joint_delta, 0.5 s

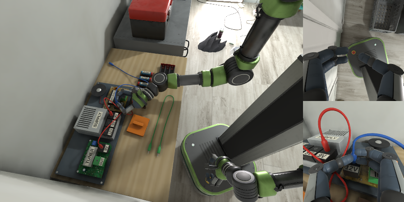R joints 18 -9 92 85 -46 1, 609 -299 910, 97 -22 -14, -21 -98 7, 2, tips 0 -9 126, 12 10 131, -12 11 131. L joints -11 -29 109 43 -80 62, 280 99 742, 24 -11 -97, -43 -90 0, 21, tips 0 19 130, 12 -19 130, -12 -19 130. Torso joints 660. Base. Camera 550 135 1585, -13 -50 -86, -95 30 -3

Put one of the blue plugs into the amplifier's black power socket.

R501503480511500485498t500519486i500482488m500480486 L499501501499498503501t500501500i500500500m500500500 T499
